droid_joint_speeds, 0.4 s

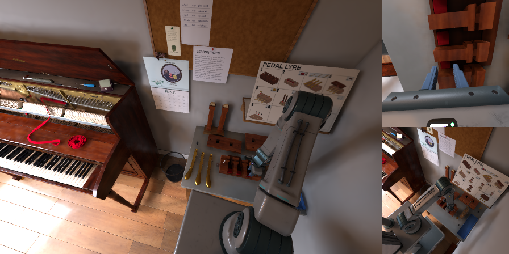R joints 12 56 -2 121 35 3 38, 439 -97 71, 0 0 -100, 100 7 0, 32. Torso joints 593. Base. Camera -2 171 921, 62 18 -76, 28 -96 0

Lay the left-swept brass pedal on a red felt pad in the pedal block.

[-0.44, -0.16, 0.06, 0.23, -0.21, -0.07, -0.18, 0.70, 0.000, 0.000, 0.000, 0.000]
